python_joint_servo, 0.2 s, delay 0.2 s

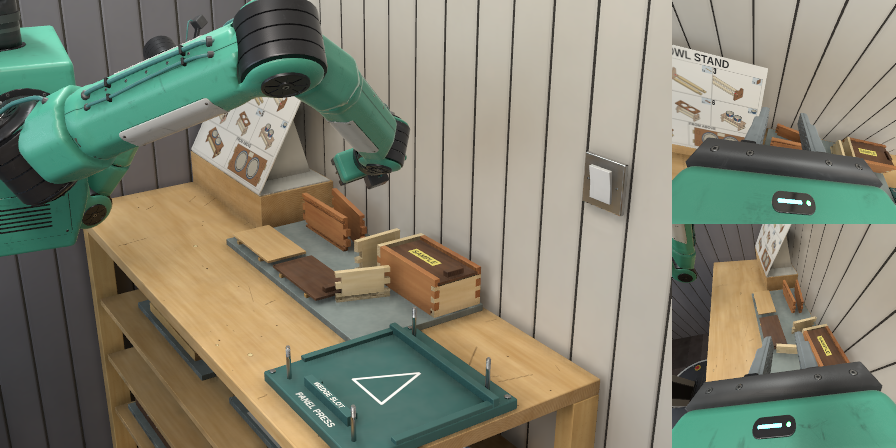R joints 122 37 -144 104 21 29 -123, 607 -94 328, 13 85 -50, 98 -2 21, 32. L joints 15 30 12 137 -164 86 21, 559 413 386, 91 20 -36, 23 -97 3, 43. Torso joints 772. Base. Camera 46 -1525 861, 32 87 -38, 94 -35 -2
right.servo_j([2.137, 0.650, -2.508, 1.808, 0.369, 0.508, -2.143])
right.gripper.move(0.032)
left.servo_j([0.255, 0.517, 0.212, 2.393, -2.864, 1.496, 0.373])
left.gripper.move(0.043)
torso.move(0.772)
base.move(0.000, 0.000, 0.000)

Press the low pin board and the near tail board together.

right.servo_j([2.090, 0.574, -2.496, 1.715, 0.258, 0.602, -2.097])
left.servo_j([0.308, 0.996, -0.149, 2.334, -2.862, 1.428, 0.980])
